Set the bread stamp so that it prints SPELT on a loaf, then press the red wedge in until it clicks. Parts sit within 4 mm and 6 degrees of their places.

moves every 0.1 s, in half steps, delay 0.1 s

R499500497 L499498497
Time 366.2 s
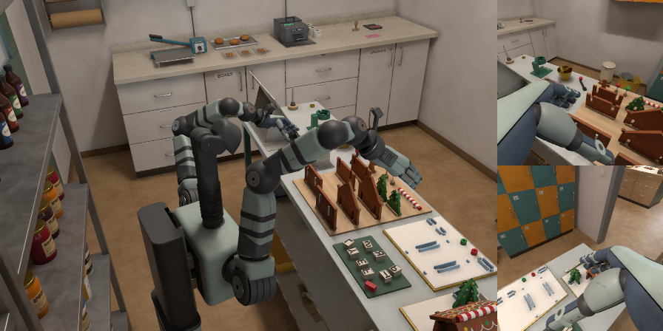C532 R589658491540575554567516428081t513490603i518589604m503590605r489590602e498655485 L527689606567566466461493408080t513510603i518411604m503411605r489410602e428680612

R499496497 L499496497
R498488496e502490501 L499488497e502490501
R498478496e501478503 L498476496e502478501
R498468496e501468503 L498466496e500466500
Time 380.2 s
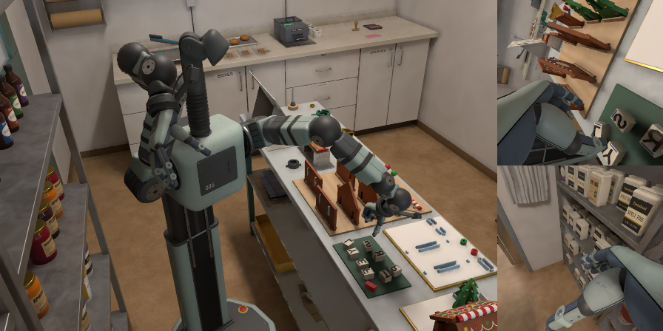C532 R466606422560575472443516419081t513490603i518589604m503590605r489590602e441603510 L585739530474597496514500401035t513493605i513428605m505463562r491466555e545649531

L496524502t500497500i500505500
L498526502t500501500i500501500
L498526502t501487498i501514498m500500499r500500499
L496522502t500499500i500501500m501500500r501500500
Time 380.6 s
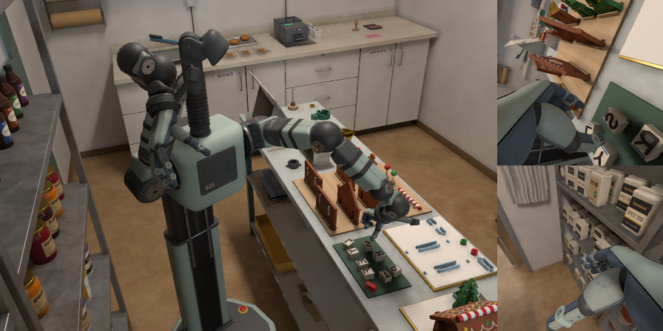C532 R466606422560575472443516419081t513490603i518589604m503590605r489590602e441603510 L584745530475597497514501401030t513490604i513432605m505463562r491466555e546653530

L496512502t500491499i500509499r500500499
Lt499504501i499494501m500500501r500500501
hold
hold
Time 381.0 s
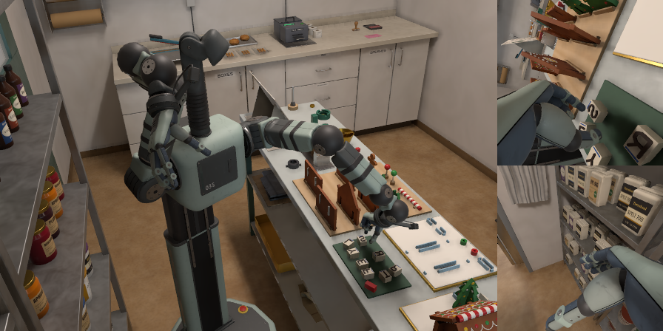C532 R466606422560575472443516419081t513490603i518589604m503590605r489590602e441603510 L584748530475597497514501401022t513485604i513437605m505463562r492466555e546654530

L495496516498498500500t500502500i500498500
L491496531498496500500
L485498533500496500500
L481500526500496500500
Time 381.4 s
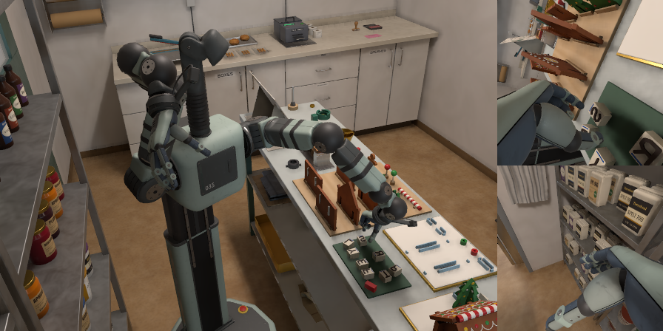C532 R466606422560575472443516419081t513490603i518589604m503590605r489590602e441603510 L583748534475597496516500401027t512488605i513433606m505463563r492466556e546651532

L485498515
hold
hold
hold
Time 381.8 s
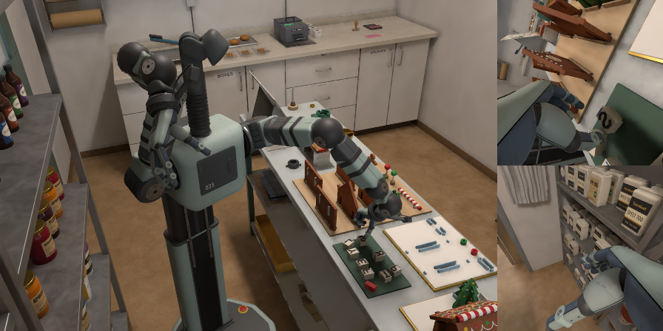C532 R466606423560575472443516419081t513490603i518589604m503590605r489590602e441603510 L581748537475597495517500401027t512488605i513433606m505463563r492466556e546650532

L500516502
L500530504500498500500
L498532504
L498526502
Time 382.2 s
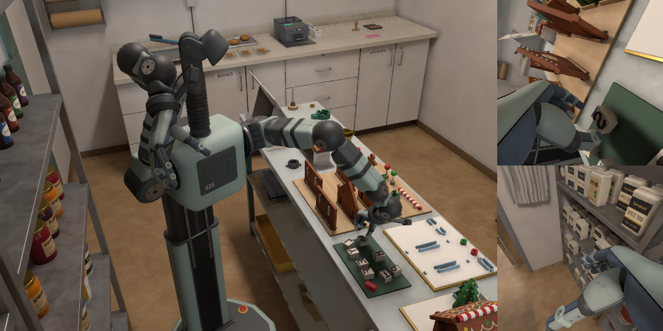C532 R466606422560575472443516419081t513490603i518589604m503590605r489590602e441603510 L581752537474597495518500402027t512488605i513433606m505463563r492466556e548654532

L498522502
L498518500
L496510500
hold
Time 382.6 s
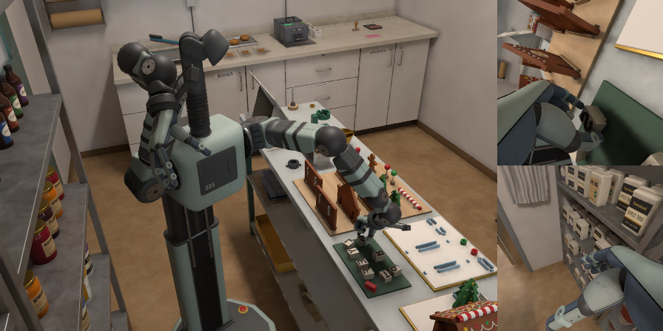C532 R466606422560575472443516419081t513490603i518589604m503590605r489590602e441603510 L581757537475597495518500402027t512488605i513433606m505463563r492466556e549657532

hold
L498498502t500498500i500502500
Lt500494500i500505500
Li500505500
Lt500495500i500506500
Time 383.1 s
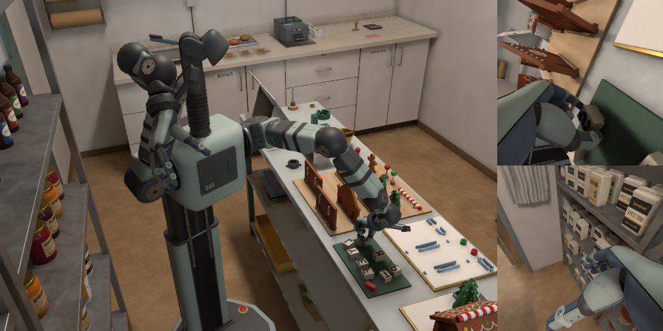C532 R466606423560575472443516419081t513490603i518589604m503590605r489590602e441603510 L581757537475597495518500402021t512484605i513437606m505463563r492466556e549657532

Lt500495500i500506500
Lt500499500i500504500
Lt501494499i501507499m500500499r500500499
Lt501488497i501513497m500500497r500500497
Lt501482495i502517495
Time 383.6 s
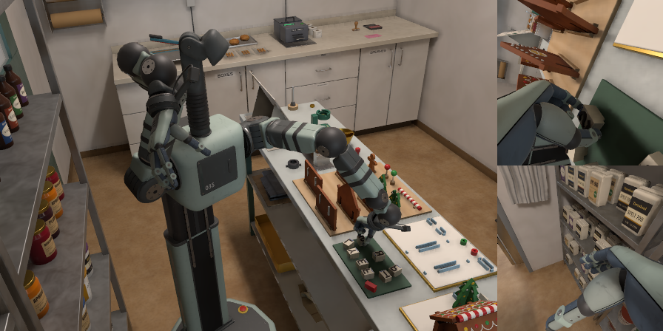C532 R466606423560575472443516419081t513490603i518589604m503590605r489590602e441603510 L581757537475597495518500402018t513482605i513440606m505463562r492466555e549657532

Lm500500497
Lt501482496i502518495m500500497r500500498
Lr500500498
Lm500500497r500500498
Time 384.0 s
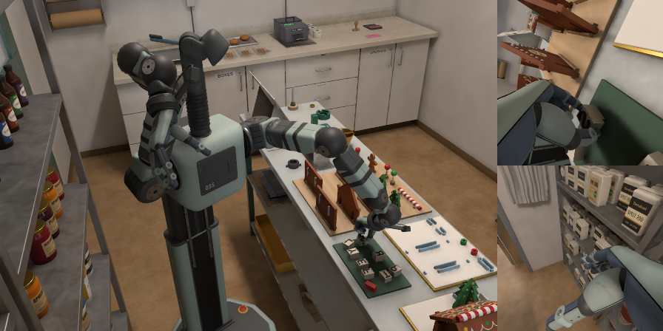C532 R466606422560575472443516419081t513490603i518589604m503590605r489590602e441603510 L581757537475597495518500402017t513481604i512440605m505463558r492466552e549657532

L498494502
L498470502t501482495i503518495m500500497r500500498
L498440502
L499414506500502496500
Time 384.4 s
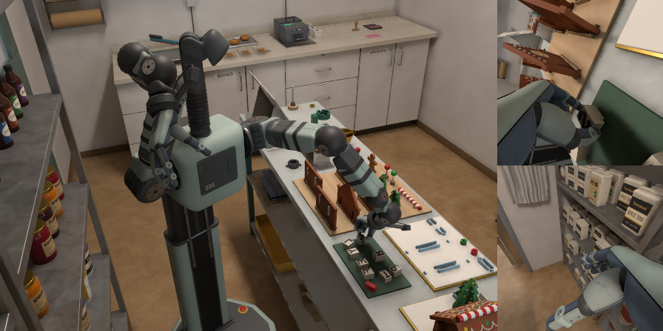C532 R466606422560575472443516419081t513490603i518589604m503590605r489590602e441603510 L581753537475597495518500402017t512481605i512440605m505463555r492466550e548652532

L503398516499504492500m500499498r500499498
L506396527497506490500
L509400535497508486500
L514402545500508482500e445434505
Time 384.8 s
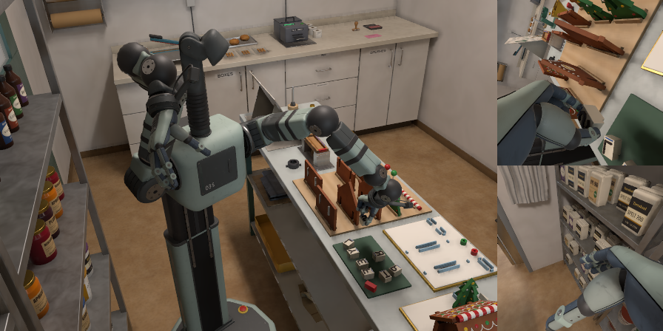C532 R466606422561575472443516419081t513490603i518589604m503590605r489590602e441603510 L583731542481598494514497401017t512481604i512440605m505462553r492465548e538634535

L515410554500510480500r500499499e444444503
L518422566500514476500e445454503
L519438576503516472500
L518458584505518470500
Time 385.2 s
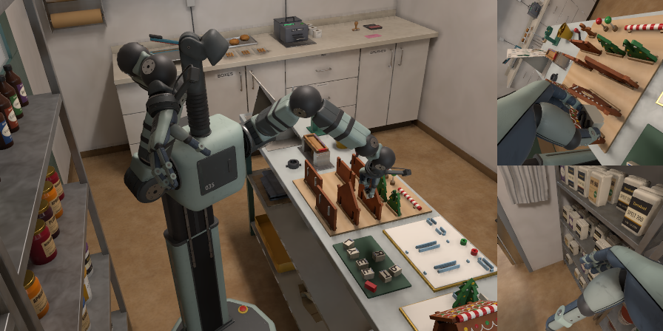C532 R466607422560575472443516419081t513490603i518589604m503590605r489590602e441603510 L587713555498600495504495400017t512481604i512440605m505462553r492464547e526622536

L518476586507518469500
L518486588509520469500
L516492588511522471500
L514496590515522473500
